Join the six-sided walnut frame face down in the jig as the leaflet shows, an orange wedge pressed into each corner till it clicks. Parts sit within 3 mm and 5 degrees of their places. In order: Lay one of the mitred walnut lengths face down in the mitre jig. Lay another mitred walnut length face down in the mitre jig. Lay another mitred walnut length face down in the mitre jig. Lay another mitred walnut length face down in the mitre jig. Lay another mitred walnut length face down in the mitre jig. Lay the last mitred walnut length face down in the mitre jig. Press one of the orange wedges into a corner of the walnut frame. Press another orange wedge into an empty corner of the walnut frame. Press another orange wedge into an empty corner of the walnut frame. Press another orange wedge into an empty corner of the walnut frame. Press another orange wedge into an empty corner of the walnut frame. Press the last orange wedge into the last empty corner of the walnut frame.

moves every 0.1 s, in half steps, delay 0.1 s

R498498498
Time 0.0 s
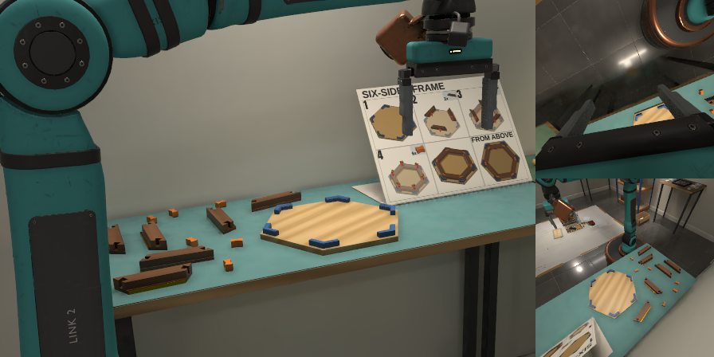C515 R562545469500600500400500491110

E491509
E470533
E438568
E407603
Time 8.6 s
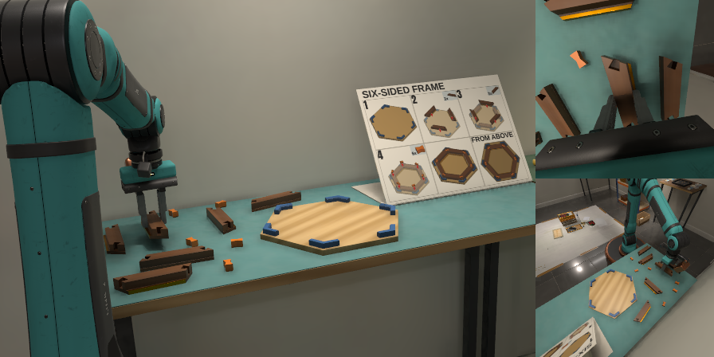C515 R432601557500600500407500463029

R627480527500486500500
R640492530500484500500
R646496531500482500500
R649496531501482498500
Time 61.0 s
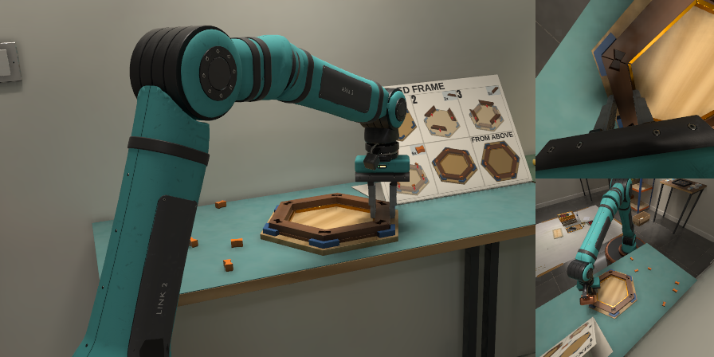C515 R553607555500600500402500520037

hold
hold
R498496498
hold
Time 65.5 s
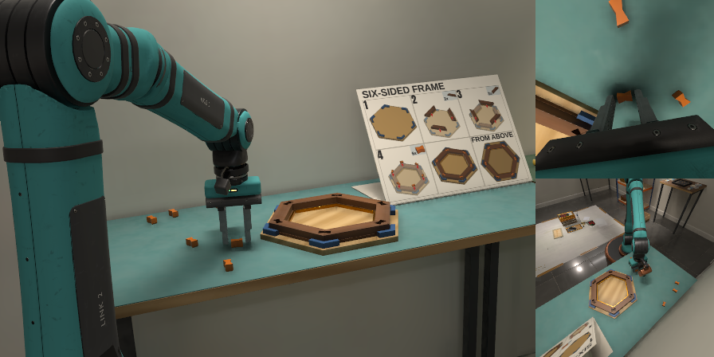C515 R475611540500600500400500492035

hold
hold
hold
hold
R500476498
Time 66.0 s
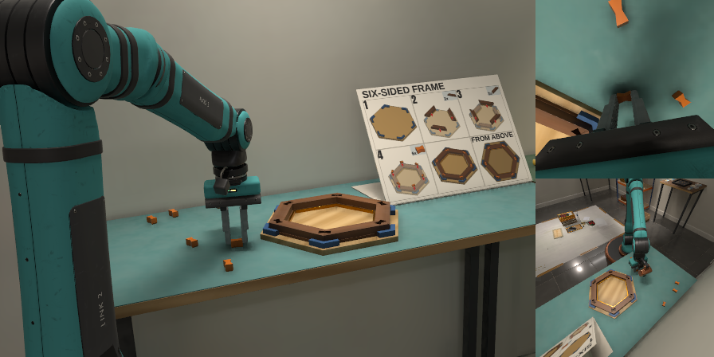C515 R475611540500600500400500493023

R502454498502502500500
R518430495502504500500
R539420491500508500500
R569432485500512500500
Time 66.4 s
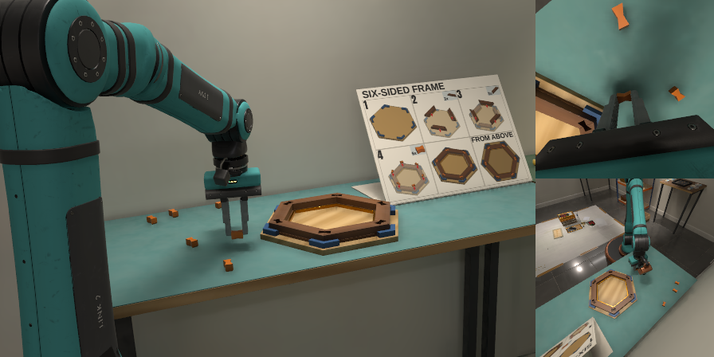C515 R476605540500600500400500494023

R595454478500518500500
R615474475500520500500
R627488473500522500500
R632494471500524500500
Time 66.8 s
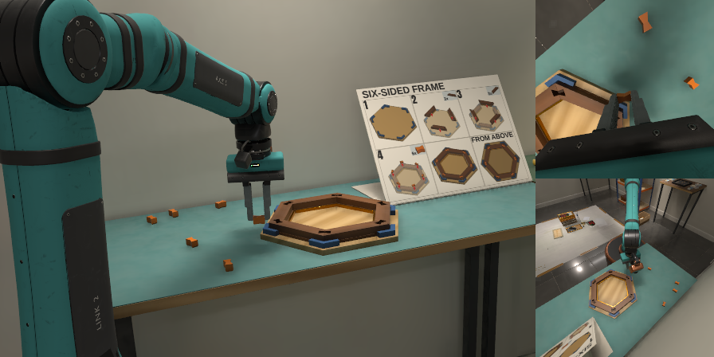C515 R490598537500600500400500502023

R631498471500524498500
R624502472500522498500
R612504475500520498500
R590510478500516498500
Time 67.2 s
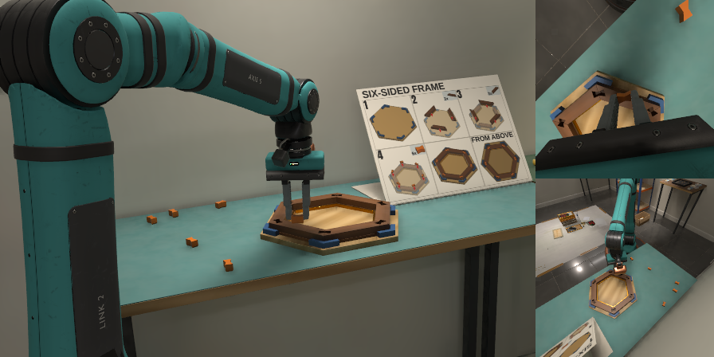C515 R509597533499600501401499514023

R566514484500512498500
R541512489
hold
hold
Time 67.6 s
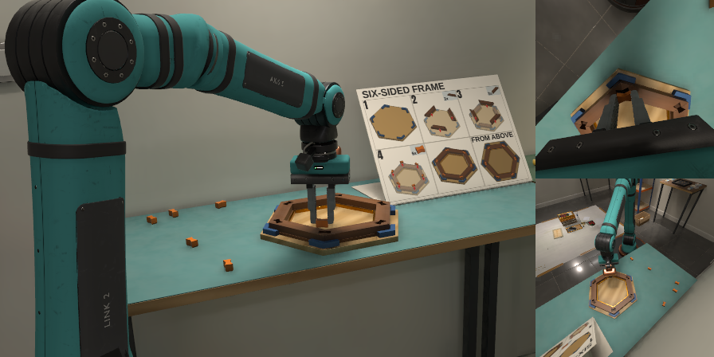C515 R519600531500600500402500520023

hold
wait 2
R498502500
R498506500
R498510500
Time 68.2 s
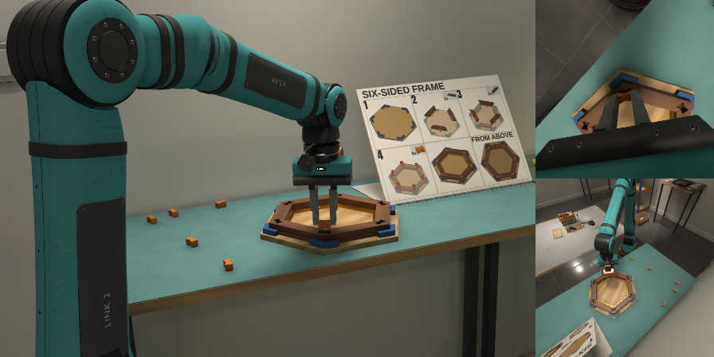C515 R520600531500600500402500520023

R498512500
R498512498
R498512498
R498510498
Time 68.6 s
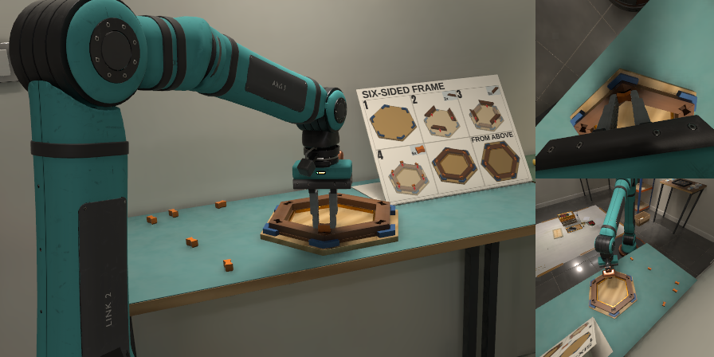C515 R520602531500600500402500520023

R498510498
hold
hold
hold
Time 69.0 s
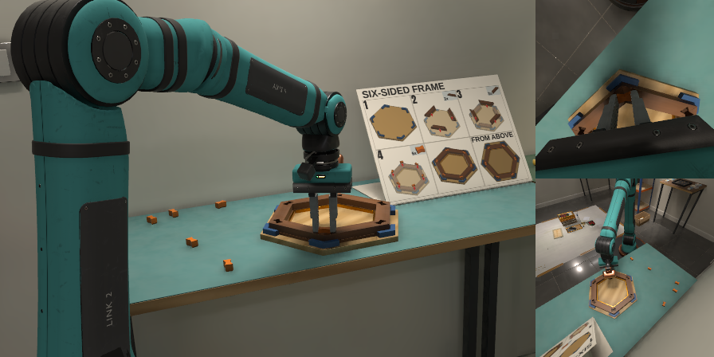C515 R520604531500600500402500520023

hold
R500498498500500500514
R500498498500500500507
hold
hold
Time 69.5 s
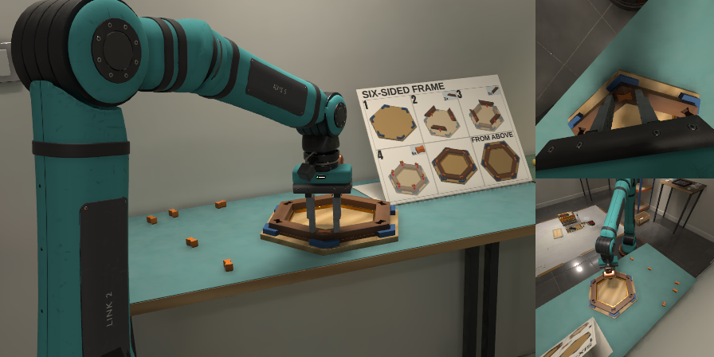C515 R520604531500600500402500520031

R498496498
R498490498
R498484498500500500470
hold
R498492498
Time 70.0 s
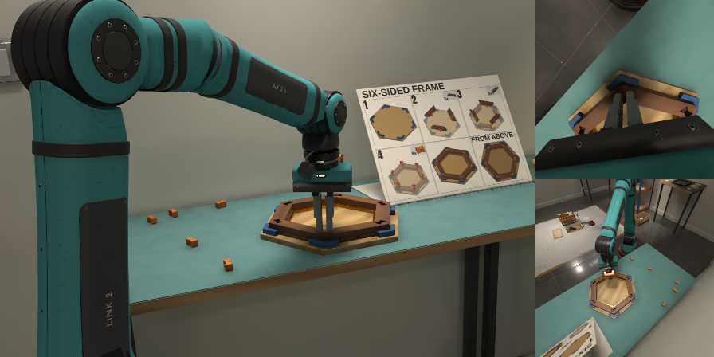C515 R520603531500600500402500520000

R500502498
R500510498
R500514498
R498514498
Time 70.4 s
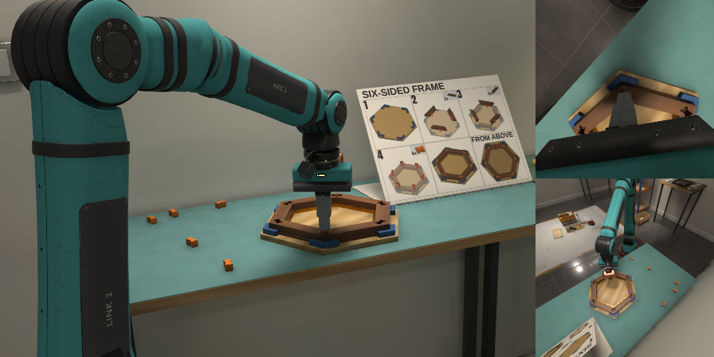C515 R520604531500600500402500520000

R498510498
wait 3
R498484498
R494466499500500500531
R478452501500492500500
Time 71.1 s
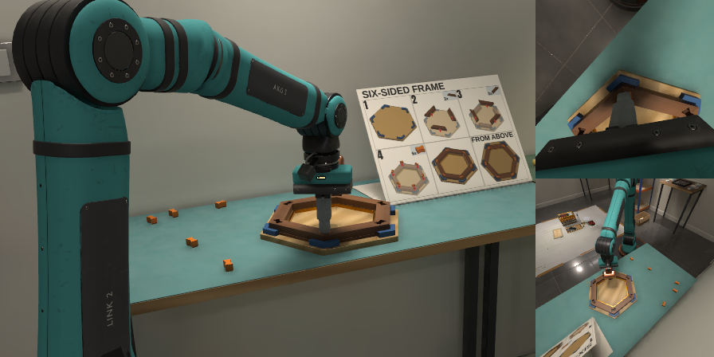C515 R520605531500600500402500520000

R454450506500484500500
R425464511500472500500
R400478518500464500500
R378488522500456500500
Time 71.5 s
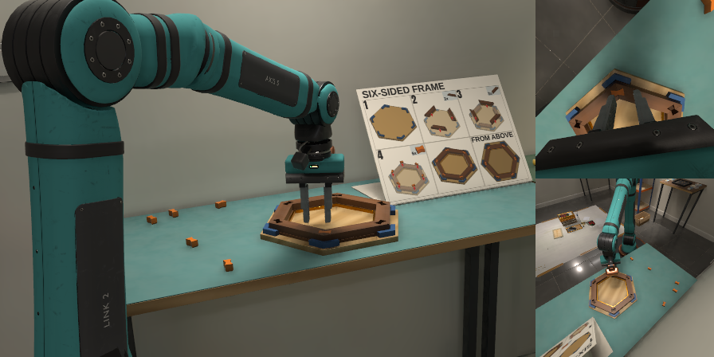C515 R515598532500600500401500514031

R366494523500452500500
R359498524500450500500
R357498525502450502500
R355498525502448502500
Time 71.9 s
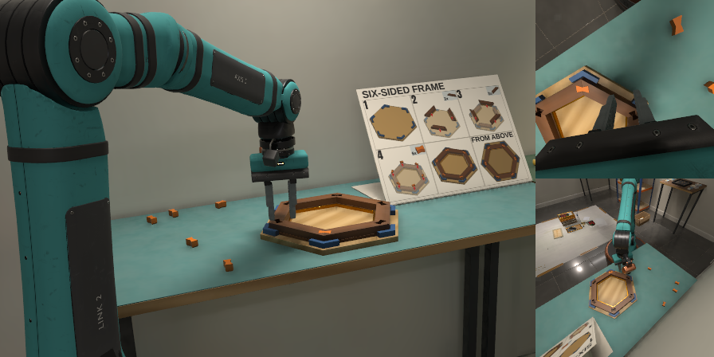C515 R497597536501600499400501491031

R356498526502448502500
R355500527500448502500
R357504526500448500500
R365520525500452500500
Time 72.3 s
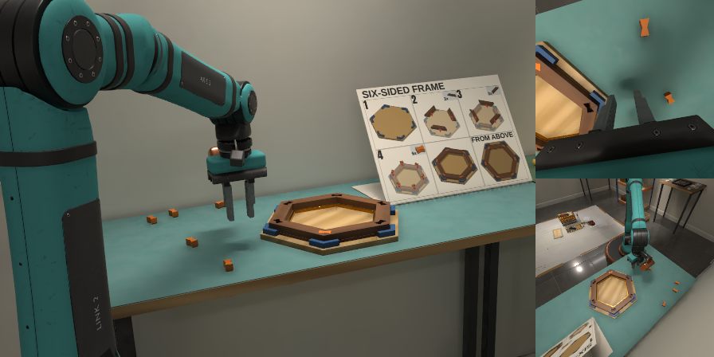C515 R476597540501600500406500465031

R379534520502456501500
R403540516501466503500
R428534510501474503500
R455522506
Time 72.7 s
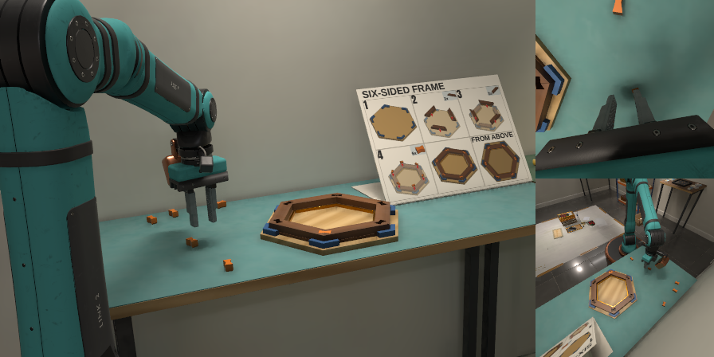C515 R457601543501600500417501444031

R476510502
hold
hold
hold
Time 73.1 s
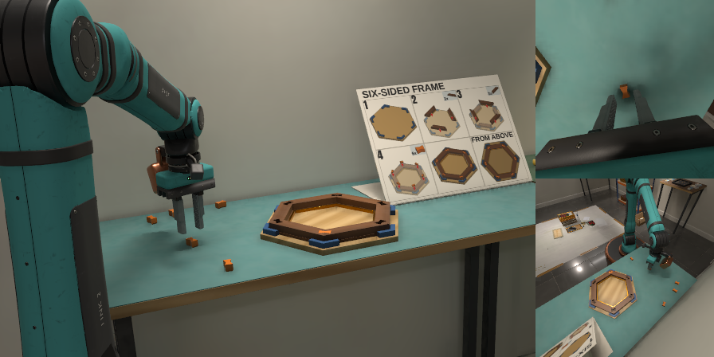C515 R451604544500600500421500439031

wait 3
R501498498
hold
hold
R501514498
R501526498
R501536498
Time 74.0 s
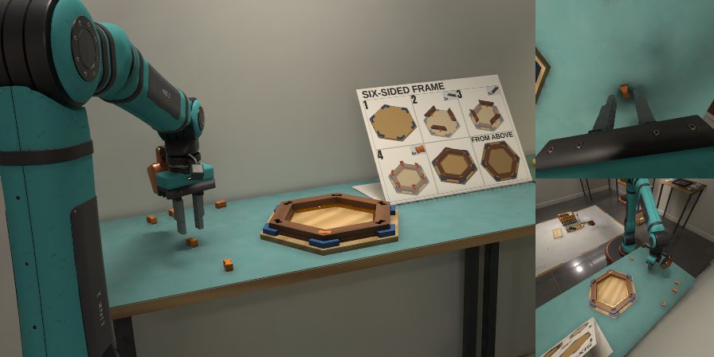C515 R451605545500600500421500439031

R498532499500498500500
R498522499
hold
hold
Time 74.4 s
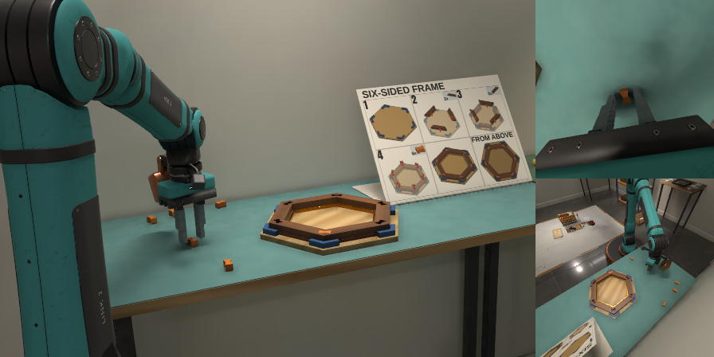C515 R451610545500600500421500438031

R500500497500500500494
R500500497
hold
hold
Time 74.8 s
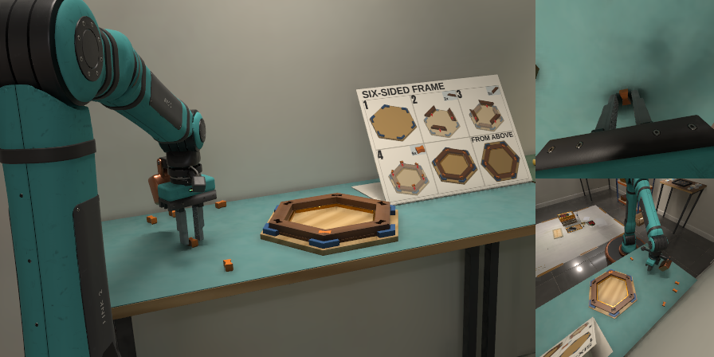C515 R451611545500600500421500438025

R500498500500500500475
hold
hold
R500498497
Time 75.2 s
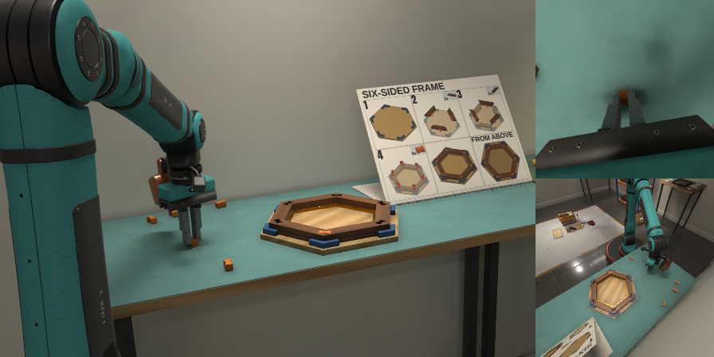C515 R451611545500600500421500438013

R500498497
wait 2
R498476499
R503454500
R518430509501496498500
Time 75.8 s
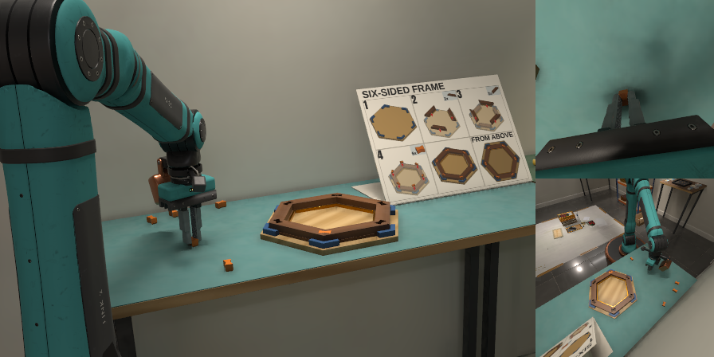C515 R451610545500600500421500438013

R540420521500490500500
R567432538500484500500
R591454550500478500500
R609476561500474500500
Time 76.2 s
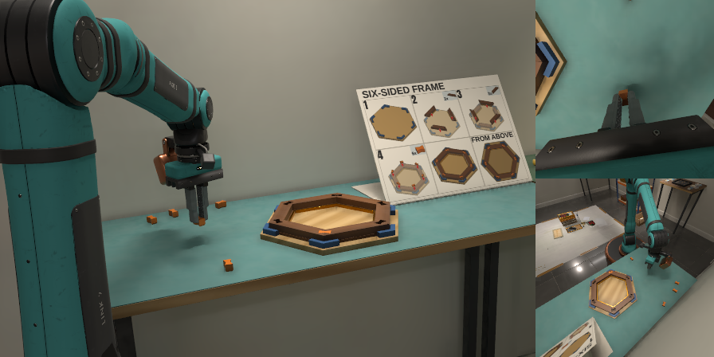C515 R457599548500600500425500434013

R620488567500470500500
R626494571501468499500
R629496573501468499500
R629498573500468497500
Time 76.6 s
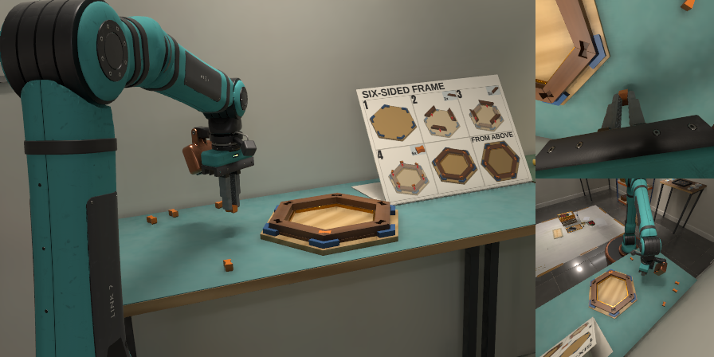C515 R475597558499600500435499424013

R629498573500468497500
R628498571500468497500
R629498572502468499500
R629498571502468499500
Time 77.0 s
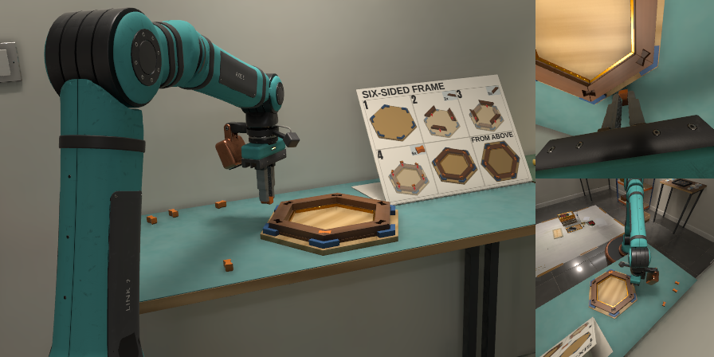C515 R494597569500600500449500414013

R628498572500468500500
R627498572499468498500
R626498572499470498500
R619500568501472497500
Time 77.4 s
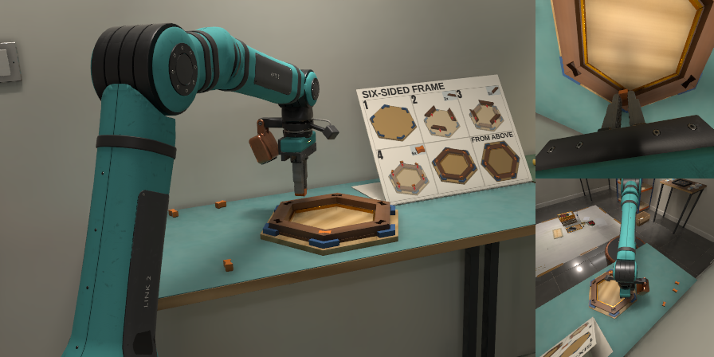C515 R516597582499600500466499406013

R607504561502474499500
R585510548502478499500
R562514534500484500500
R536510520
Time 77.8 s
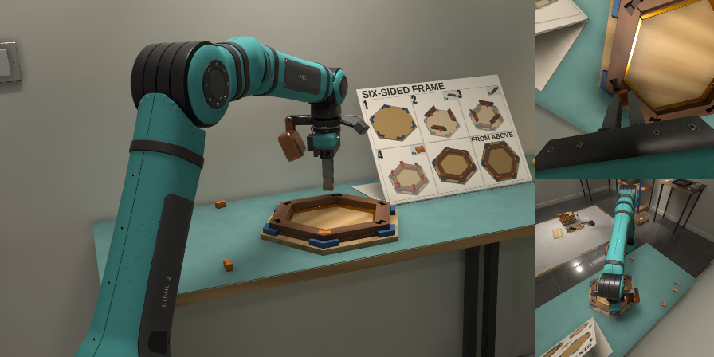C515 R529599590499600500476500403013

R519504510
hold
hold
hold
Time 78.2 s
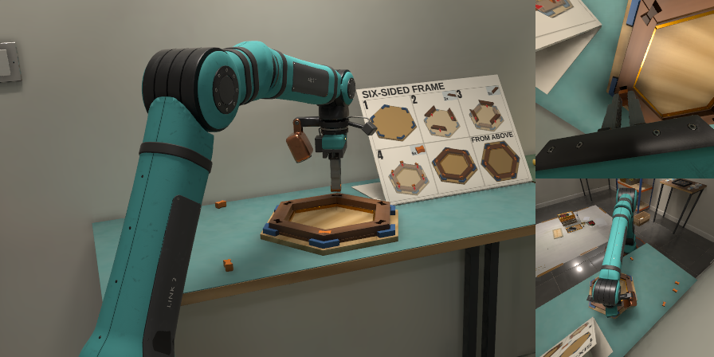C515 R533600592500600500479500402013

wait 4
R495496497
hold
hold
R498496498
hold
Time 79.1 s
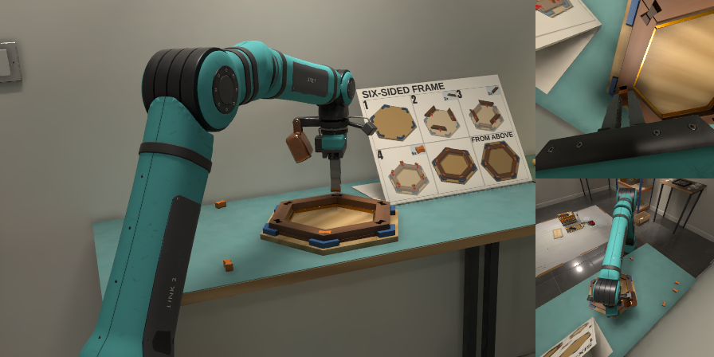C515 R532600592500600500479500402013

hold
R500498498
R502504498
R503508497
R502512498
R502512498
R499510496
